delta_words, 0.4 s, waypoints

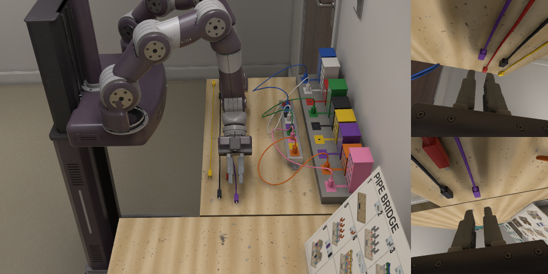R 38 988 1091, -2 66 -75, 100 -1 -3, 18. L 52 989 1575, 2 64 77, -100 0 3, 18. Base. Camera 1049, -3 61 79, 100 5 0

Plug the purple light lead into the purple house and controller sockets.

R down 41 near 9 tipaway 0 L right 1 down 41 away 8 cw 2
